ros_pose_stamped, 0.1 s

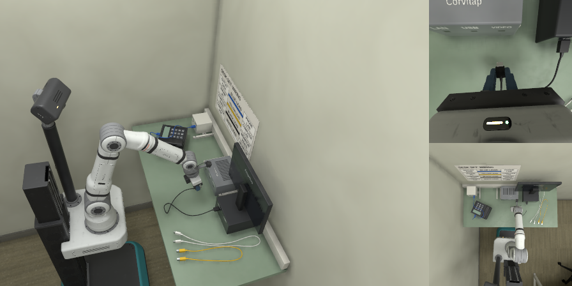R 539 6 69, 25 3 -97, 14 -99 1, 19. Base. Camera 187 -1031 1458, 27 66 -70, 96 -28 10
pose: {position: {x: 0.5389, y: 0.0059, z: 0.0693}, orientation: {x: -0.990, y: -0.071, z: -0.125, w: 0.006}}
gripper: {position: 0.0189}
base: {forward: 0.0000, left: 0.0000, turn_left: 0.000}

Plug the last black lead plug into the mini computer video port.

pose: {position: {x: 0.5729, y: 0.0094, z: 0.0591}, orientation: {x: -0.991, y: -0.040, z: -0.125, w: 0.002}}
gripper: {position: 0.0116}
base: {forward: 0.0001, left: 0.0000, turn_left: 0.000}
